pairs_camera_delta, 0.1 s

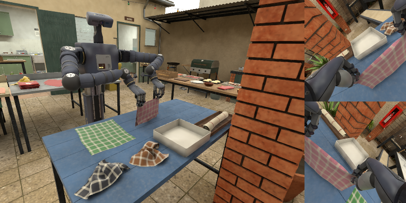R -81 18 1016, -2 95 32, 90 16 -40, 0, tips 16 42 123, 20 56 126, 4 55 125, -13 49 121, -28 51 109. L 43 -34 1189, -3 95 31, -74 -23 63, 0, tips 14 -44 124, 22 -53 126, 4 -53 124, -13 -47 122, -27 -49 109. Base. Camera 529, 4 -95 -32

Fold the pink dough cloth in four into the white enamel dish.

R: position x=+25 y=-17 z=-9 rotation rx=+0.0 ry=-5.0 rz=-1.2 thumb thumb_x=+4 thumb_y=+35 thumb_z=-20 index index_x=-1 index_y=-25 index_z=-12 middle middle_x=+0 middle_y=-11 middle_z=-5 ring ring_x=+0 ring_y=+1 ring_z=+0 little little_x=+0 little_y=+0 little_z=+0 | L: position x=+8 y=-21 z=+1 rotation rx=+0.6 ry=-4.9 rz=-1.2 thumb thumb_x=+7 thumb_y=-37 thumb_z=-23 index index_x=-3 index_y=+24 index_z=-12 middle middle_x=+1 middle_y=+8 middle_z=-5 ring ring_x=+0 ring_y=+0 ring_z=+0 little little_x=+0 little_y=+0 little_z=-1 | base forward=+0 left=+0 turn_left=+0.0
